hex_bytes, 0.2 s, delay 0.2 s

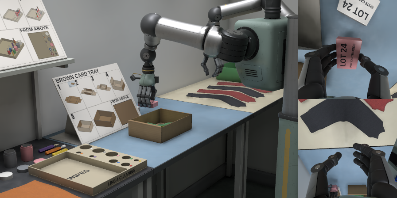R 325 481 2422, -1 100 0, 82 1 -57, 30, tips 0 -24 145, 23 23 147, 0 23 146, -23 23 147. L -7 580 2201, 0 100 -1, 47 1 88, 51, tips 0 35 145, 23 -33 147, 0 -33 147, -23 -33 147. Base. Camera 646, 0 25 97, 100 1 0

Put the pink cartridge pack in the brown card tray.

800800800800800800C2E8008008008008008008008008008008008006DA78F77F7FE805832B65800800800800800800800800800800800800800800800
